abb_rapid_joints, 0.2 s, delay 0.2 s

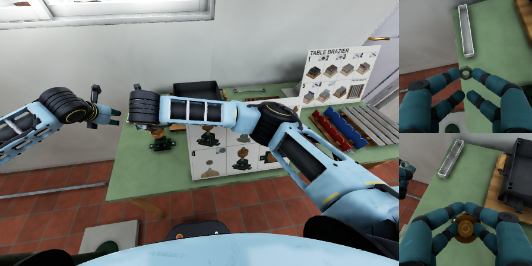R joints 75 1 -78 94 -142 86 -24, 498 139 996, 60 23 -76, 36 -93 0, 0, tips 19 -9 128, 19 5 127, -19 17 131, -19 -16 131. L joints 62 70 -64 118 52 -73 129, 543 306 968, 58 8 -81, -12 -98 -18, 13, tips 19 15 130, 19 -14 131, -19 -9 129, -19 9 129. Torso joints 686. Base. Camera 126 -7 1379, 60 -6 -80, -10 -99 0
T_ROB_R: MoveAbsJ [74.7,0.8,-78.4,94.0,-142.2,86.0,-23.5], vmax, fine, tool0;
T_ROB_R: g_MoveTo 0.0;
T_ROB_R: Set_thumb [18.6,-8.6,127.6];
T_ROB_R: Set_index [18.6,5.3,127.1];
T_ROB_R: Set_middle [-18.6,16.7,130.9];
T_ROB_R: Set_ring [-18.6,-16.4,130.6];
T_ROB_L: MoveAbsJ [61.6,69.9,-63.5,118.0,51.8,-72.7,129.1], vmax, fine, tool0;
T_ROB_L: g_MoveTo 13.2;
T_ROB_L: Set_thumb [18.6,15.1,130.4];
T_ROB_L: Set_index [18.6,-14.4,130.6];
T_ROB_L: Set_middle [-18.6,-8.5,128.9];
T_ROB_L: Set_ring [-18.6,9.5,128.9];
Set_torso [685.7];
Set_base [0.0,0.0,0.0];

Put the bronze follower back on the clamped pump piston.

T_ROB_R: MoveAbsJ [74.4,1.4,-79.0,91.9,-142.6,83.4,-25.0], vmax, fine, tool0;
T_ROB_R: g_MoveTo 9.0;
T_ROB_R: Set_thumb [18.6,-14.2,130.3];
T_ROB_R: Set_index [18.6,12.7,129.5];
T_ROB_R: Set_middle [-18.6,12.1,129.4];
T_ROB_R: Set_ring [-18.6,-11.8,129.6];
T_ROB_L: g_MoveTo 0.0;
T_ROB_L: Set_thumb [18.6,11.6,129.3];
T_ROB_L: Set_index [16.6,-8.4,128.5];
T_ROB_L: Set_middle [-18.6,-8.9,128.7];
T_ROB_L: Set_ring [-18.6,9.1,128.9];
Set_base [0.1,0.2,0.0];
